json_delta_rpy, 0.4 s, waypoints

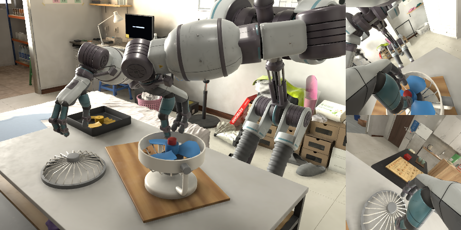R 827 -250 159, 0 1 -100, 99 13 0, 62, tips 21 17 153, 34 99 155, 9 99 154. L 667 62 208, 0 0 -100, 99 10 0, 33, tips 27 -29 153, 34 -84 154, 8 -80 153. Camera 1283 684 586, -66 -66 -36, -72 70 3

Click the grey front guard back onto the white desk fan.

{"right": {"position": {"x": 11.9, "y": 7.4, "z": -25.4}, "rotation": {"roll": 0.0, "pitch": -0.3, "yaw": 0.7}, "thumb": {"thumb_x": 0.2, "thumb_y": -0.4, "thumb_z": 0.0}, "index": {"index_x": 0.0, "index_y": 0.2, "index_z": 0.0}, "middle": {"middle_x": 0.0, "middle_y": 0.1, "middle_z": 0.0}}, "left": {"position": {"x": 20.5, "y": 80.9, "z": 12.4}, "rotation": {"roll": -0.1, "pitch": -0.1, "yaw": 29.7}, "grip": 0.43, "thumb": {"thumb_x": -5.8, "thumb_y": 6.9, "thumb_z": 0.3}, "index": {"index_x": -0.6, "index_y": -9.3, "index_z": 0.3}, "middle": {"middle_x": 1.5, "middle_y": -13.0, "middle_z": 1.4}}}
